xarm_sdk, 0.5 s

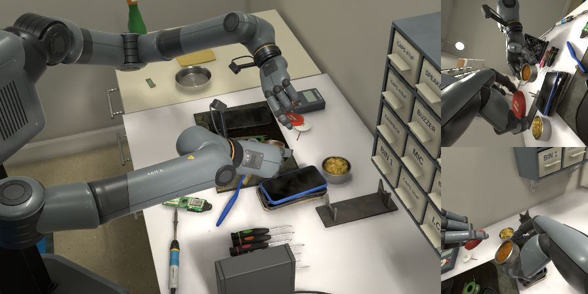R 585 325 123, -20 74 -64, 98 17 -11, 27, tips 16 16 123, 26 74 125, 6 45 64, -14 43 56. L 582 436 143, 63 -8 -77, -36 85 -38, 35, tips 17 -11 124, 26 -79 125, 6 -45 64, -14 -43 57. Camera 996 -496 947, -41 63 -66, 86 50 -6
right.set_servo_cartesian([585.3, 325.4, 123.1, -170.6, -49.5, 92.6])
right.set_gripper_position(239)
right.move_thumb(16.2, 16.0, 123.4)
right.move_index(26.0, 74.0, 124.9)
right.move_middle(5.6, 45.1, 63.6)
right.move_ring(-13.6, 43.1, 56.2)
left.set_servo_cartesian([581.6, 435.7, 142.8, -153.9, 30.7, -143.3])
left.set_gripper_position(308)
left.move_thumb(17.4, -10.8, 123.7)
left.move_index(26.5, -79.0, 125.1)
left.move_middle(5.6, -45.3, 63.7)
left.move_ring(-13.5, -42.5, 56.9)

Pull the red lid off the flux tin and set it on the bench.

right.set_servo_cartesian([586.0, 324.8, 123.1, -170.6, -49.5, 92.5])
right.set_gripper_position(103)
right.move_thumb(20.3, 39.9, 118.3)
right.move_index(24.0, 49.6, 117.9)
right.move_middle(5.6, 45.1, 63.5)
right.move_ring(-13.5, 43.2, 56.1)
left.set_servo_cartesian([619.1, 502.3, 63.6, -176.0, 25.4, -155.8])
left.set_gripper_position(174)
left.move_thumb(18.9, -22.3, 122.7)
left.move_index(25.5, -67.5, 123.1)
left.move_middle(5.6, -45.3, 63.6)
left.move_ring(-13.4, -42.6, 56.9)
